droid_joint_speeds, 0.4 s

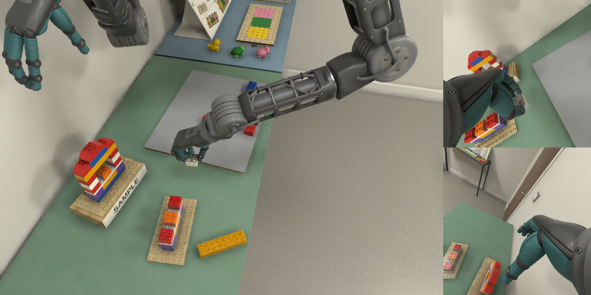R joints 5 -7 -31 142 -24 -115 14, 379 -85 475, 0 0 -100, 100 0 0, 96, tips 15 -12 123, 21 106 124, 4 106 125, -13 107 122. L joints -16 35 -46 112 29 -41 -30, 214 57 110, 1 0 -100, -31 95 0, 25, tips 15 -27 124, 24 -67 125, 5 -67 125, -10 -42 56. Torso joints 624. Base. Camera 653 391 800, -56 -31 -77, -47 88 0

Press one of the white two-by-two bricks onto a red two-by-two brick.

[0.00, 0.00, 0.00, 0.00, 0.00, 0.00, 0.00, 0.00, 0.000, 0.000, 0.000, 0.000, 0.000, 0.000, 0.000, 0.000, 0.000, 0.000, 0.000, 0.000, 0.51, -0.06, 0.05, -0.27, 0.46, -0.17, -0.12, 0.89, 0.000, 0.000, 0.000, 0.000, 0.000, 0.000, 0.000, 0.000, 0.000, 0.000, 0.000, 0.000, 0.000, 0.000, 0.000, 0.000]
